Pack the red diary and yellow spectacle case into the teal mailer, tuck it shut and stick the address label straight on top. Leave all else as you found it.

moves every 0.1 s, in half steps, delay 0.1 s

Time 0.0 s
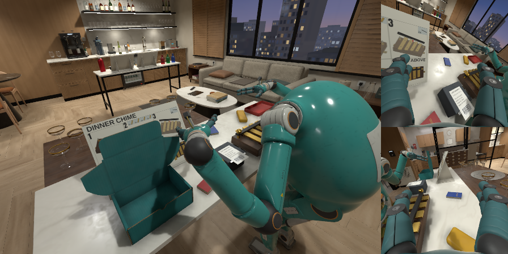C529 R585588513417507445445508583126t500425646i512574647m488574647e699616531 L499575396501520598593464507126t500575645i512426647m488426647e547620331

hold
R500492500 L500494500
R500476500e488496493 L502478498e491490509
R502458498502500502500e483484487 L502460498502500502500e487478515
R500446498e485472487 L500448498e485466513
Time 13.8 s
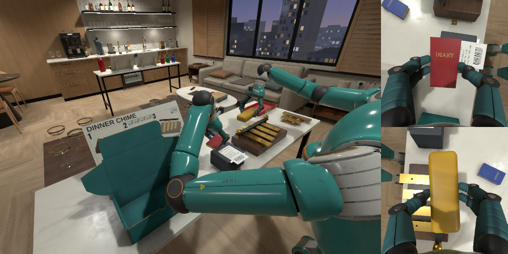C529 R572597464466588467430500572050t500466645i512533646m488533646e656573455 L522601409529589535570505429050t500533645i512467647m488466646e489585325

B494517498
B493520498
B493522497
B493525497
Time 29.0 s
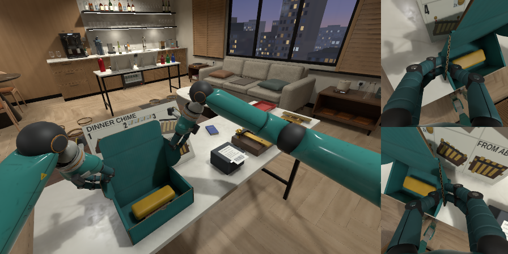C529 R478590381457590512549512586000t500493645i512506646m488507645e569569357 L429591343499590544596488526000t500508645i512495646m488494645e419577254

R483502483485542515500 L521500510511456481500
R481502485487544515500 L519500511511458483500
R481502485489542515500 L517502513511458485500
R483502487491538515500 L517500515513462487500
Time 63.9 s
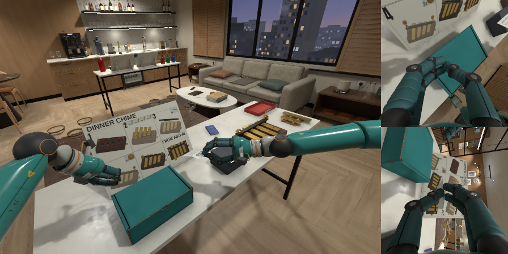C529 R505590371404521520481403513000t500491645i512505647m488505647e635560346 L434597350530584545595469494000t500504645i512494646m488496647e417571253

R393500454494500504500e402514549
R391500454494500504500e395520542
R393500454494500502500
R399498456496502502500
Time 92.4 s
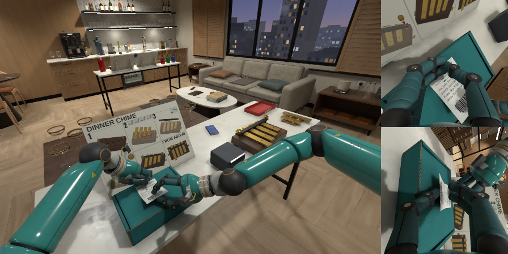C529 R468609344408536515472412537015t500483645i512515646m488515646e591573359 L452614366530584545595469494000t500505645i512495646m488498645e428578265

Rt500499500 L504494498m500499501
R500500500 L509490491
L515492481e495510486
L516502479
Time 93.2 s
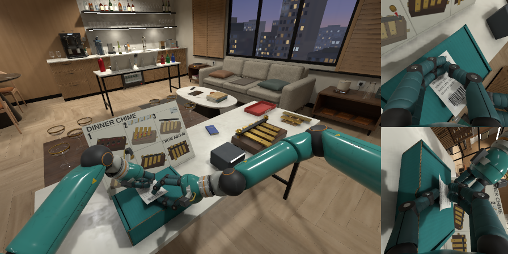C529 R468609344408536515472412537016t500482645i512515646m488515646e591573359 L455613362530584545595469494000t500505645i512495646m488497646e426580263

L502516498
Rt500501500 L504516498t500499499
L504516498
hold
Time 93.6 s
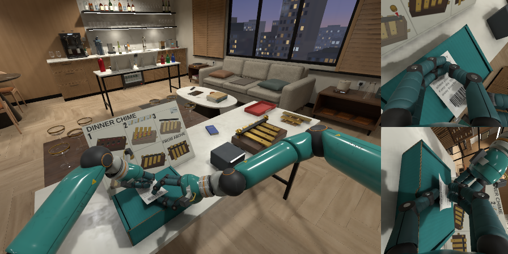C529 R468609344408536515472412537015t500482645i512515646m488515646e591573359 L454614362530584546595469494000t500505645i512495646m488498644e426580262

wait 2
Lm500498501
R500498502t500499500
hold
R500498502 Lm500498502
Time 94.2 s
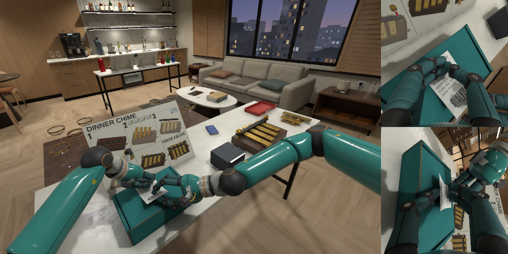C529 R468609344408536515472412537015t500483645i512515646m488515646e591573359 L454614362530584546595469494000t500505645i512495646m488499644e426581263

Lt500499500
hold
hold
R502500500 Lt500499499m500497502
R502500498
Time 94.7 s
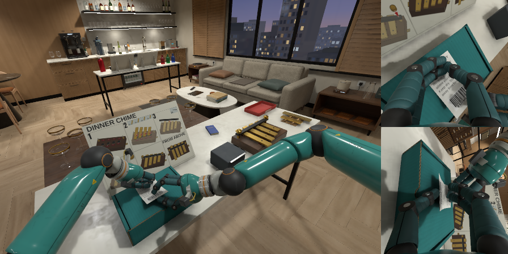C529 R468608344408536515472412537016t500482645i512515646m488515646e591573359 L454614362530584546595469494000t500506645i512495646m488499644e426580263

R504500496t500501500
R504500494
R505500492
R505500492
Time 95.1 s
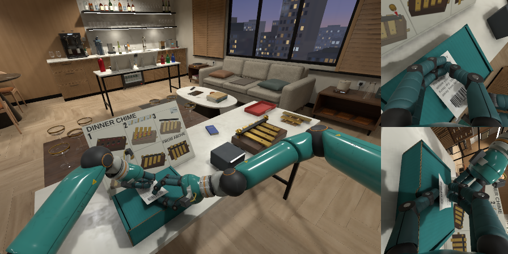C529 R469609344408536516472412537016t500482646i512515646m488515646e592573359 L454614362530584546595469494000t500506644i512496646m488499643e426581263

R505498492 Lt500499499
R505498492
R505500492t500502499
R505500490e502494502 Lt500499500m500495503
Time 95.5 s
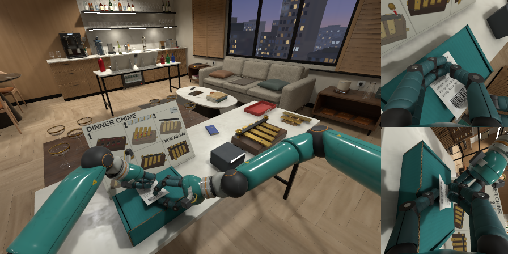C529 R469609343408536516472412537016t500482646i512515646m488515646e592573359 L455614362531584545595469494000t500507644i512496646m488500643e426581263

R505498492
hold
Rt500501500 Lm500494502
Lt500499499
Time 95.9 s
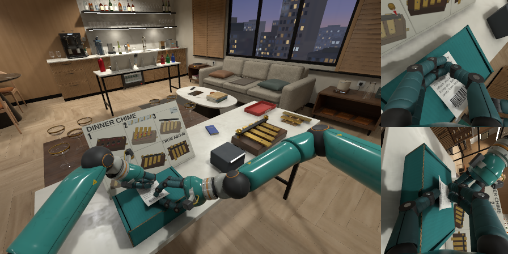C529 R470608341408536515472412537014t500483645i512515646m488515646e592572359 L455614362530584545595469494000t500507645i512496646m488500643e426581263

hold
hold
hold
R498502500
hold
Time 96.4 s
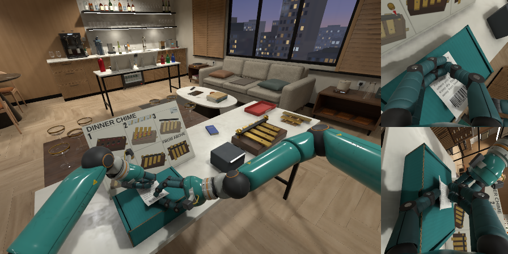C529 R470608342408536515472412537014t500484645i512515646m488515646e592572359 L455614362530584545595469494000t500507644i512496646m488500642e426581263

hold
R500502502 Lm500494503
hold
R500502500 Lt500499500
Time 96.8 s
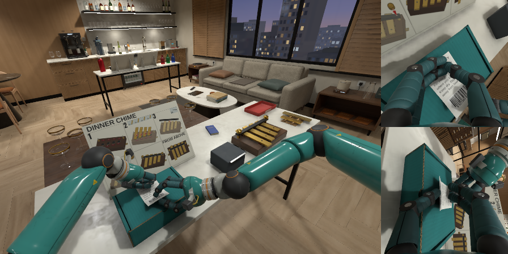C529 R470608341408536515472412537014t500484645i512515646m488515646e592573359 L455614362530584545595469494000t500507644i512496646m488500642e426581263

R502500498 Lt500500499
R502500496 Lt500500499
R504500496 Lt500499500
R502502496 Lt500500501
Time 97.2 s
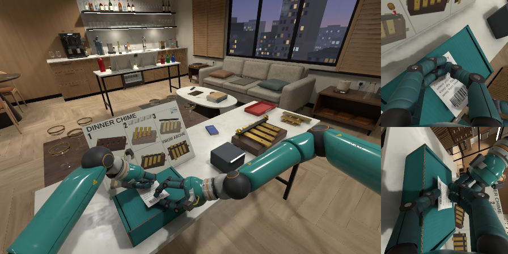C529 R470608341408536515472412537014t500484645i512515646m488515646e592573359 L455614362531584545595469493000t500507644i512496646m488500642e426581263

R502500496
R502500496
R504500496
R504502494
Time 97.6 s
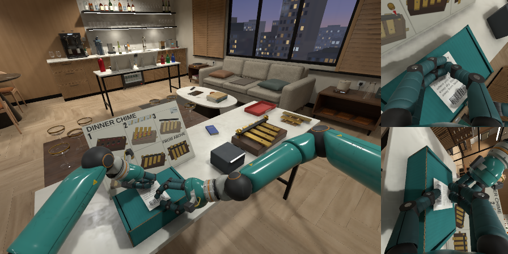C529 R471609340408536515472412537014t500484645i512515646m488515646e593573359 L455614362530584545595469493000t500508644i512496646m488500642e426581263

R504500494
R504500494
hold
hold
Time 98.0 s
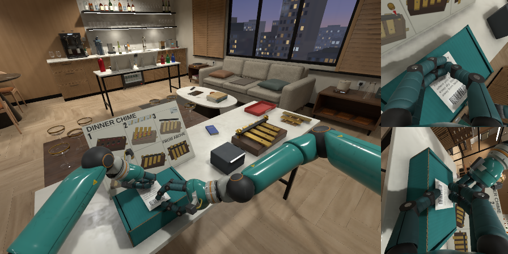C529 R472609339408536515472412537014t500484645i512515646m488515646e594574358 L455614362530584545595469493000t500508644i512496646m488500642e426581263

hold
R513496493 L497510490
R531492488 L495510482
R549484510 L496508476
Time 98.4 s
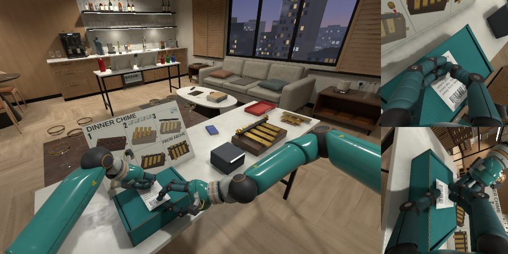C529 R474608337408536515472412537014t500484645i512515646m488515646e595574358 L455614361531584545595469493000t500508644i512496646m488500642e426581262

R561480539e573458495 L498506474
R566478555e581446492 L504506470
R568478557e581448484 L513506467
R568478555e580450478 L521508463
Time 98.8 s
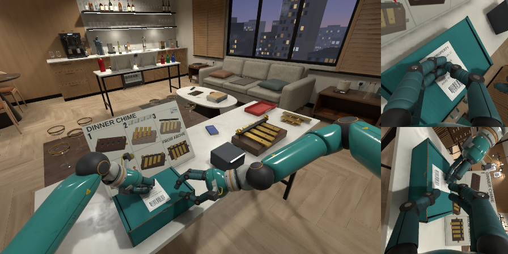C529 R488604346408536515472412537014t500484645i512515646m488515646e609566357 L455614355530584546595469494000t500507644i512496646m488498643e423582257

R568476555e574450474 L525508462t500499500
R566478555e566452471 L527508464
R562480553 L529508466m500497502
R538486533 L530508474
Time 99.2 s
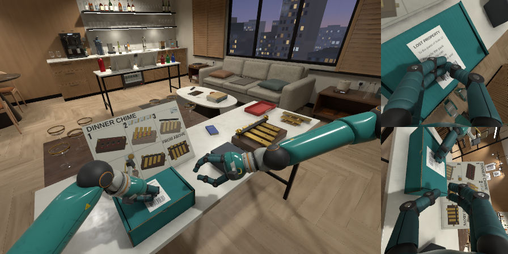C529 R503598358408536515472412537014t500484645i512515646m488515646e626555352 L461614348530584546595469494000t500507644i512496646m488497644e421584252

R513496511 L533508486
L534508503
R498502502 L533508519
L518506531t500499500
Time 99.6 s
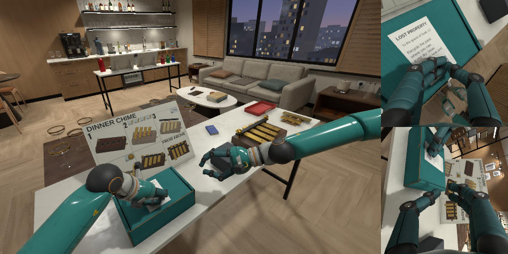C529 R506597361408536515472412537014t500484645i512515646m488515646e630551349 L467615345530584546595469494000t500507644i512496646m488498644e421585252

L501506540m500497502
L485504545
L473504544
L467504544
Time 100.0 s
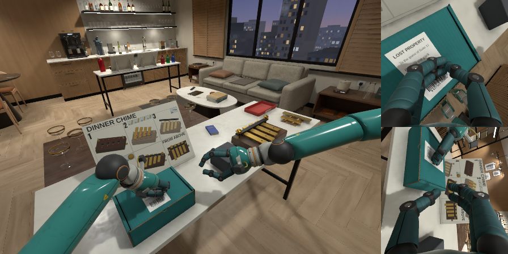C529 R506597361408536515472412537014t500484645i512515646m488515646e630552349 L467614354531584545595469494000t500507645i512496646m488499643e425584258

L467504544
L467504544
L467500542
L472488532
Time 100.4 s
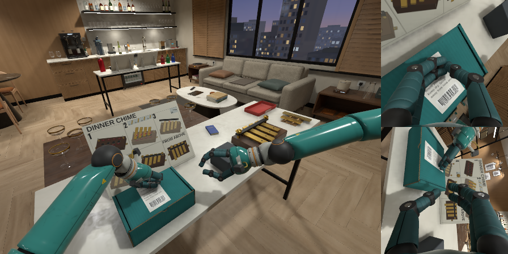C529 R506597361408536515472412537014t500484645i512515646m488515646e630552349 L460614363531584545595469494000t500507645i512496646m488499643e428581264

L480476521
L491478509m500499501
Lt500499499
L498500500t500494498i500503499m500503499
